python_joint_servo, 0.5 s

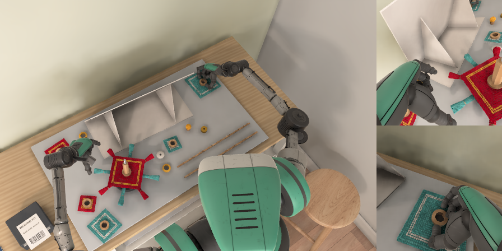R joints 75 55 -60 64 95 -51 5, 680 -349 814, -1 43 -90, 100 0 -1, 23, tips 16 20 106, 17 73 107, 6 43 74, -10 40 66, -21 39 59. L joints 89 63 -67 89 109 -70 -17, 566 246 922, -18 -18 -97, -72 70 0, 72, tips 15 12 123, 15 -106 124, 6 -44 75, -10 -40 66, -21 -39 59. Torso joints 166. Base. Camera -45 374 2261, 35 -33 -88, -57 -82 8
right.servo_j([1.308, 0.957, -1.041, 1.110, 1.660, -0.885, 0.092])
right.gripper.move(0.023)
right.move_thumb(0.016, 0.020, 0.106)
right.move_index(0.017, 0.073, 0.107)
right.move_middle(0.006, 0.043, 0.074)
right.move_ring(-0.010, 0.040, 0.066)
right.move_little(-0.021, 0.039, 0.059)
left.servo_j([1.556, 1.101, -1.163, 1.555, 1.894, -1.223, -0.299])
left.gripper.move(0.072)
left.move_thumb(0.015, 0.012, 0.123)
left.move_index(0.015, -0.106, 0.124)
left.move_middle(0.006, -0.044, 0.075)
left.move_ring(-0.010, -0.040, 0.066)
left.move_little(-0.021, -0.039, 0.059)
torso.move(0.166)
base.move(0.000, 0.000, 0.000)

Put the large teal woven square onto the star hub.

right.servo_j([1.298, 0.952, -1.039, 1.104, 1.662, -0.875, 0.085])
right.gripper.move(0.003)
right.move_thumb(0.017, 0.028, 0.105)
right.move_index(0.018, 0.062, 0.105)
right.move_middle(0.006, 0.043, 0.072)
right.move_ring(-0.010, 0.040, 0.063)
right.move_little(-0.021, 0.039, 0.057)
left.move_thumb(0.015, 0.011, 0.123)
left.move_index(0.015, -0.105, 0.124)
left.move_middle(0.006, -0.044, 0.074)
left.move_little(-0.021, -0.039, 0.060)
